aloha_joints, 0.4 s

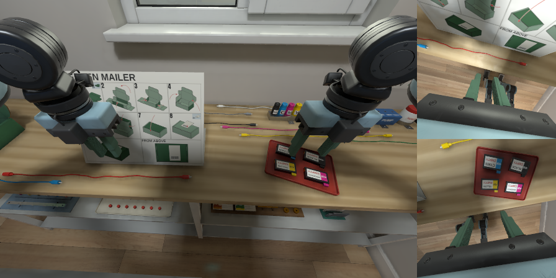R joints 142 51 -95 118 105 -93 66, 446 -223 178, 0 0 -100, 2 -100 0, 61. L joints 144 57 -96 123 105 -93 68, 426 246 176, 1 -1 -100, 3 -100 1, 26. Torso joints 315. Base. Camera 222 3 454, 67 3 -74, 4 -100 0
[2.512, 0.996, -1.679, 2.146, 1.841, -1.620, 1.181, 0.24, 2.478, 0.894, -1.653, 2.062, 1.834, -1.630, 1.144, 0.55, 0.315, 0.000, 0.000, 0.000]

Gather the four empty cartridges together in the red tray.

[2.511, 0.997, -1.679, 2.145, 1.840, -1.620, 1.179, 0.24, 2.477, 0.892, -1.653, 2.060, 1.834, -1.630, 1.144, 0.55, 0.315, -0.001, -0.007, 0.000]
